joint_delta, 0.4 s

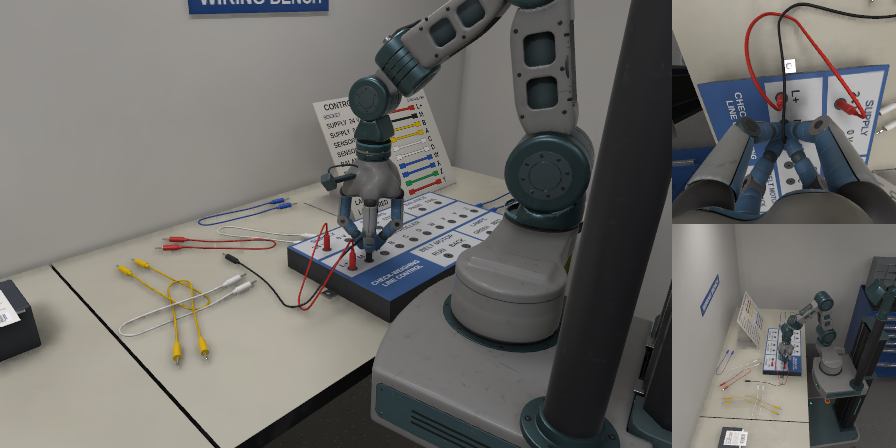R joints 87 -95 5 132 0 43 70, 346 -127 906, 1 0 -100, 47 -88 0, 3, tips 0 -11 157, 13 0 156, 0 11 157, -10 0 156. Torso joints 580. Base. Camera -93 601 1317, 53 -75 -41, -82 -58 0

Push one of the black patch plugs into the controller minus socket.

R499499498502499502501497t500501499i498500499m500498499r502500499 B500500500
